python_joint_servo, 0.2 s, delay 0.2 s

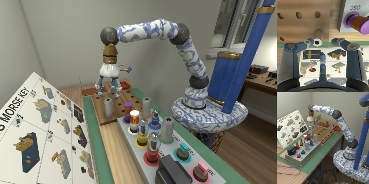R joints -2 33 -6 66 3 78 -64, 615 -15 162, 7 -1 -100, 49 87 3, 55, tips 0 -35 147, 31 18 146, -31 18 147. Torso joints 576. Base. Camera 704 531 434, -36 -83 -44, -92 39 1
arm.servo_j([-0.033, 0.569, -0.100, 1.148, 0.053, 1.357, -1.115])
arm.gripper.move(0.055)
arm.move_thumb(0.000, -0.035, 0.147)
arm.move_index(0.031, 0.018, 0.146)
arm.move_middle(-0.031, 0.018, 0.147)
torso.move(0.576)
base.move(0.000, 0.000, 0.000)

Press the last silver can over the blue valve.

arm.servo_j([0.013, 0.704, -0.099, 0.987, 0.057, 1.466, -1.153])
arm.move_thumb(0.000, -0.036, 0.147)
